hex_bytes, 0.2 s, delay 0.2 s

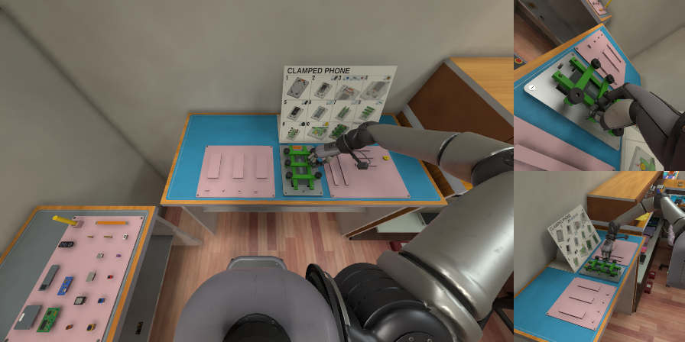R 233 551 360, 0 100 0, -99 0 17, 1, tips 16 39 101, 19 46 104, 7 61 104, -9 36 47. Base. Head 0 59. Camera 602, 0 86 52, 100 0 0

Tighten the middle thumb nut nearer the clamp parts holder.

800800800800800800B8A7F36BD84E8118C582880C85B8278007FD838800800800800800
